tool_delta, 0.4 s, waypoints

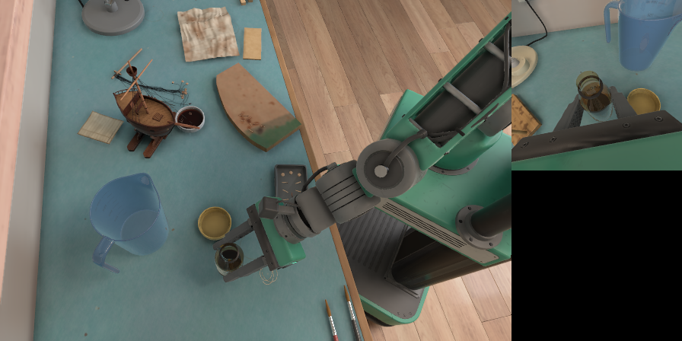R -19 646 140, -68 69 -24, -36 -3 93, 49. Camera 726, 5 89 45, 100 -5 0

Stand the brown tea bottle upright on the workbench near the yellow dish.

R485494520501501503490
